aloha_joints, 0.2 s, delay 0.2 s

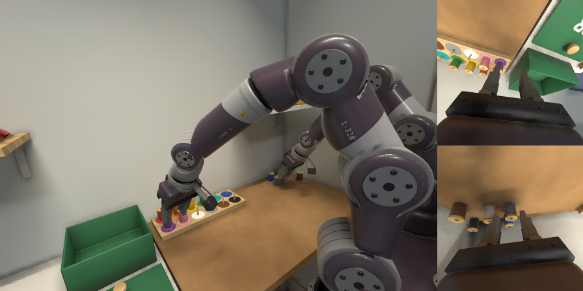R joints -1 11 14 118 -5 4 5, 503 -186 866, 55 0 -83, -1 100 -1, 41. L joints 32 -6 22 109 21 30 -38, 419 369 940, 47 9 -88, -17 98 0, 41. Torso joints 539. Base. Camera -58 519 1246, 81 -52 -25, -55 -83 -7
[0.566, -0.113, 0.384, 1.908, 0.365, 0.525, -0.667, 0.44, -0.010, 0.185, 0.248, 2.058, -0.095, 0.067, 0.090, 0.44, 0.539, 0.000, 0.000, 0.000]

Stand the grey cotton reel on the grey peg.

[0.581, -0.114, 0.376, 1.907, 0.346, 0.546, -0.657, 0.44, -0.018, 0.182, 0.288, 2.026, -0.177, 0.046, 0.182, 0.44, 0.539, 0.000, 0.000, 0.000]
